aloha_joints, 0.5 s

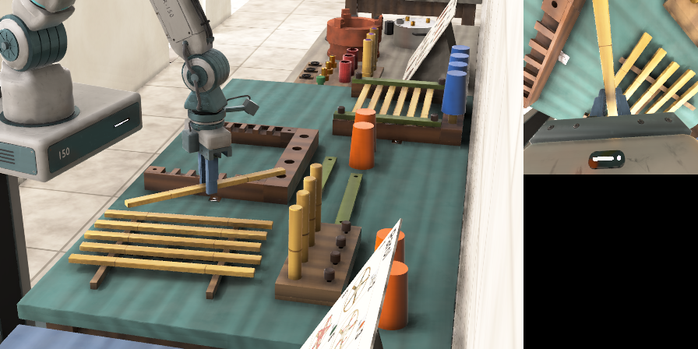R joints 12 34 8 121 -11 26 -49, 486 -35 870, 0 0 -100, 82 -58 0, 17. Torso joints 542. Base. Camera 1252 -1343 1542, -41 82 -40, 89 45 0
[0.202, 0.587, 0.146, 2.107, -0.194, 0.460, -0.862, 0.15, 0.542, 0.000, 0.000, 0.000]

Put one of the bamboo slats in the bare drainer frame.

[-0.025, 0.584, 0.218, 2.135, -0.273, 0.444, -0.832, 0.00, 0.542, 0.000, 0.000, 0.000]
